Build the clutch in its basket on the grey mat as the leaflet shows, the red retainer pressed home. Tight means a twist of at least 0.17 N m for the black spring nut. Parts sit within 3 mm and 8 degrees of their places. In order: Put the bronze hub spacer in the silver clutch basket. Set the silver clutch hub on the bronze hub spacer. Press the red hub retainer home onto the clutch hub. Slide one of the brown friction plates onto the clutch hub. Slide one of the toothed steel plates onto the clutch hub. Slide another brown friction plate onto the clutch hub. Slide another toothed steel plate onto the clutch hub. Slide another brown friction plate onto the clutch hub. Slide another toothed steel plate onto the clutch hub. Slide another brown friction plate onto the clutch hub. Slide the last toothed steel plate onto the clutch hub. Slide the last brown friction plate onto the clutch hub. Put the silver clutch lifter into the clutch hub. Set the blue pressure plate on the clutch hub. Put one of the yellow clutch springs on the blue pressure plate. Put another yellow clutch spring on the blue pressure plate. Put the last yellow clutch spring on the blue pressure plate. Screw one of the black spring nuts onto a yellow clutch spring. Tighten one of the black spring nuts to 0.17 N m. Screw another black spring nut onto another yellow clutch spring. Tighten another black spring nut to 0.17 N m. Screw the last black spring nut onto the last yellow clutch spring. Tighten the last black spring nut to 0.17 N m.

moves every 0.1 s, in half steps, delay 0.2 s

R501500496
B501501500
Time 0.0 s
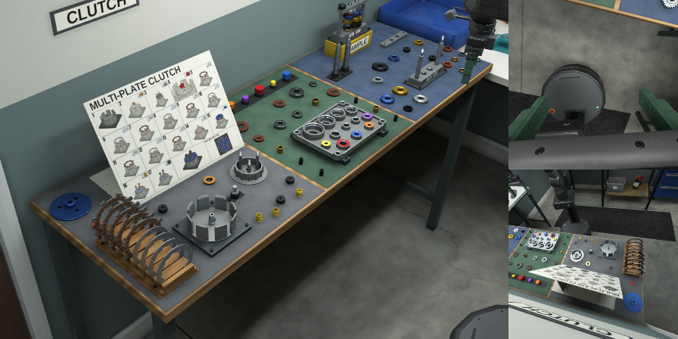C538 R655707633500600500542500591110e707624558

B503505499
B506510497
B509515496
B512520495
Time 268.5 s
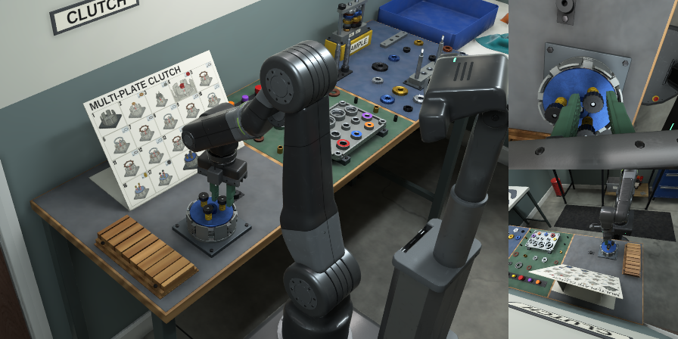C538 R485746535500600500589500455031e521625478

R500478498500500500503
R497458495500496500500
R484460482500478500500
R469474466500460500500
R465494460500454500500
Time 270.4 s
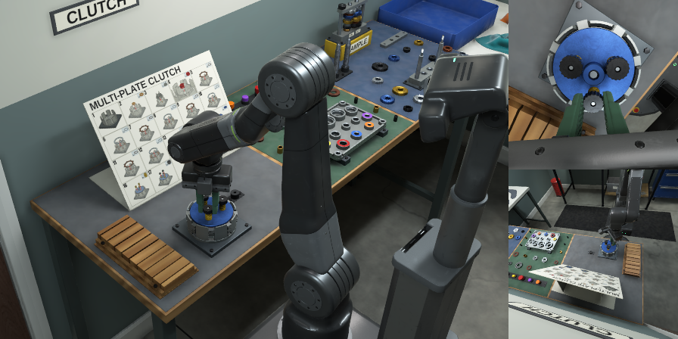C538 R477746526500600500599500489023e520624474

R500500498500578500500
R500500498500578500500
R500500500500576500500
R502500500500572500500
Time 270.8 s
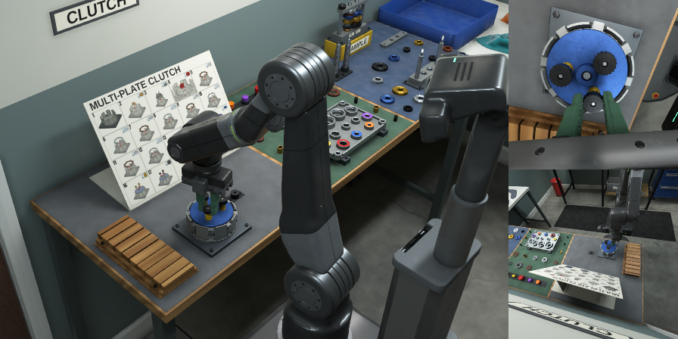C538 R477746526500600500584500446023e520624474

R502500500500546502500
R500500500500518502500
R500500500500504500500
hold
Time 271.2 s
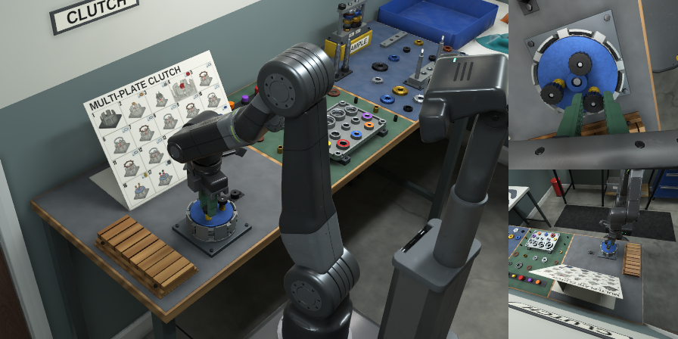C538 R477746526500600500556500417023e520624474

R500500500500504500500
R500500500500532500500
R500500500500562500500
R500500500500574500500
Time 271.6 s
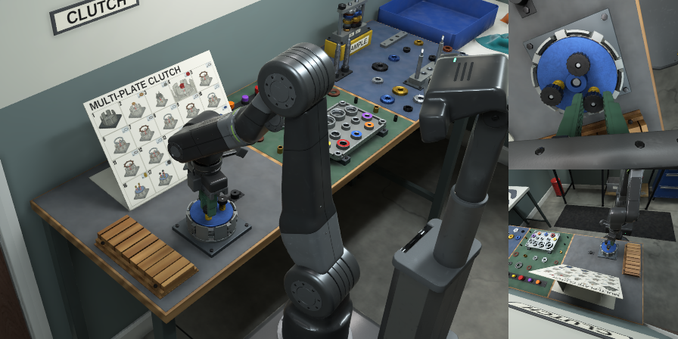C538 R477746526500600500551500414023e520624474

R500500500500578500500
R500498500500578500500
R500498500500572500500
R502500500502546500500
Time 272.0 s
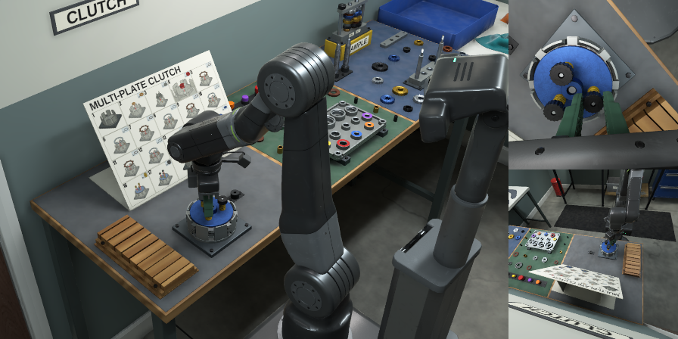C538 R477746526500600500499500400023e520624474

hold
hold
hold
R502500500500502500510
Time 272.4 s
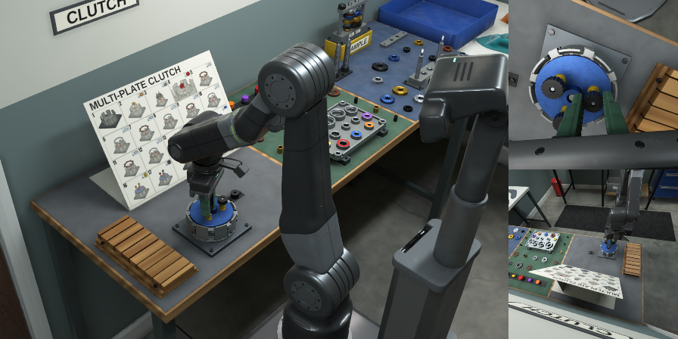C538 R477746526500600500472500404022e520624474

R502500500500502500508
hold
R502500500500500498500
hold
R500498498500500500500
R500498498
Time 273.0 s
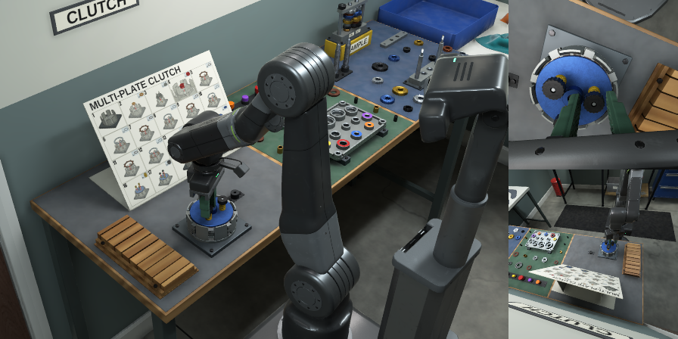C538 R477746526500600500472500404030e520624474

hold
R500500500
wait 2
R502472499
R505442497500500500540
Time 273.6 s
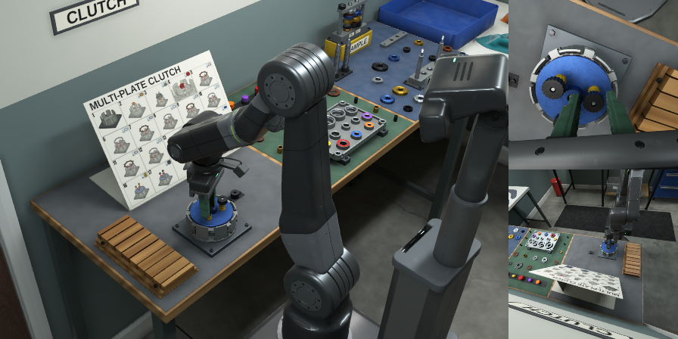C538 R477746526500600500472500404030e520624474

R516422494500500500540
R527414490500500500540
R545418486500500500540
R556428481500500500540
